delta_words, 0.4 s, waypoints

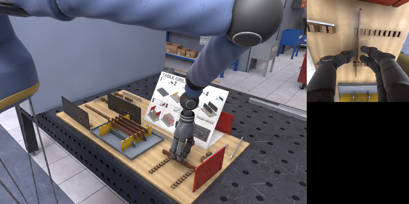R 140 665 837, -4 100 -4, -68 -6 -73, 12, tips 0 -18 176, 15 16 178, -15 16 178. Base. Camera 725, 1 44 90, 100 -2 0

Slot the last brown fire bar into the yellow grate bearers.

R right 1 down 11 tipaway 1 close 1t500500500i500500500m500501500 B500500500
